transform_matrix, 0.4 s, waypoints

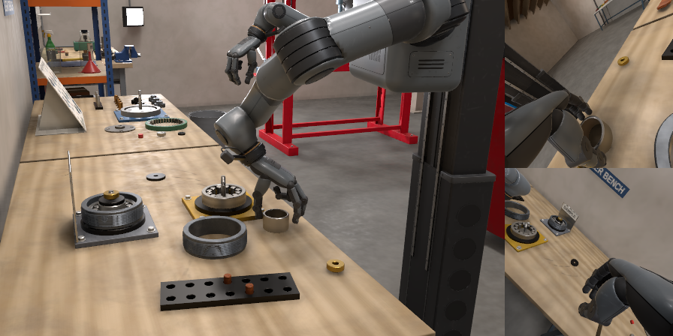R 356 -467 267, 0 -1 -100, 95 33 0, 17, tips 17 30 124, 25 63 125, 6 63 125, -13 40 67. L 349 82 34, -1 0 -100, 94 -33 0, 69, tips 17 -4 124, 27 -89 125, 6 -89 125, -13 -41 67. Camera 574 1158 492, -15 -94 -30, -99 15 0
right matrix: -0.325 0.946 0.002 0.356 0.946 0.325 -0.008 -0.467 -0.008 -0.001 -1.000 0.267; gripper: 0.017; thumb: 0.017 0.030 0.124; index: 0.025 0.063 0.125; middle: 0.006 0.063 0.125; ring: -0.013 0.040 0.067
left matrix: 0.329 0.944 -0.005 0.349 0.944 -0.329 -0.002 0.082 -0.003 -0.004 -1.000 0.034; gripper: 0.069; thumb: 0.017 -0.004 0.124; index: 0.027 -0.089 0.125; middle: 0.006 -0.089 0.125; ring: -0.013 -0.041 0.067

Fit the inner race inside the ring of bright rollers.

right matrix: -0.326 0.946 0.002 0.357 0.945 0.326 -0.007 -0.467 -0.008 -0.001 -1.000 0.267; thumb: 0.018 0.030 0.124
left matrix: 0.328 0.945 -0.003 0.350 0.945 -0.328 -0.003 0.082 -0.004 -0.002 -1.000 0.034; gripper: 0.060; thumb: 0.017 -0.008 0.124; index: 0.027 -0.085 0.125; middle: 0.006 -0.084 0.125
